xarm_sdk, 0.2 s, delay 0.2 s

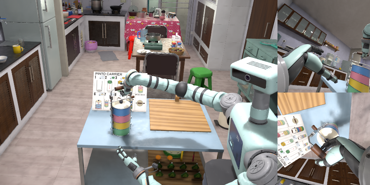R 652 -528 330, 62 -77 -17, -11 13 -99, 37, tips 13 15 105, 20 65 105, 5 65 106. L 560 -143 148, 30 -95 0, -79 -25 -56, 81, tips 13 10 103, 18 -89 104, 3 -90 105. Base. Camera 422 894 988, 8 -90 -43, -99 -10 3
right.set_servo_cartesian([651.6, -528.0, 330.3, -99.7, 0.0, -141.3])
right.set_gripper_position(393)
right.move_thumb(13.1, 15.4, 105.0)
right.move_index(19.8, 65.4, 105.5)
right.move_middle(5.4, 65.1, 105.6)
left.set_servo_cartesian([560.2, -143.4, 147.8, -90.2, -56.2, -162.5])
left.set_gripper_position(850)
left.move_thumb(12.7, 10.4, 103.3)
left.move_index(17.8, -89.1, 104.3)
left.move_middle(3.5, -89.5, 105.2)
base.move(0.0, 0.0, 0.0)

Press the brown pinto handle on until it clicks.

right.set_servo_cartesian([650.8, -525.3, 329.9, -99.7, 0.0, -141.3])
right.set_gripper_position(467)
right.move_thumb(13.1, 11.2, 104.9)
right.move_index(19.8, 68.1, 105.2)
right.move_middle(5.4, 67.9, 105.4)
left.set_servo_cartesian([560.1, -143.1, 147.9, -90.2, -56.2, -162.5])
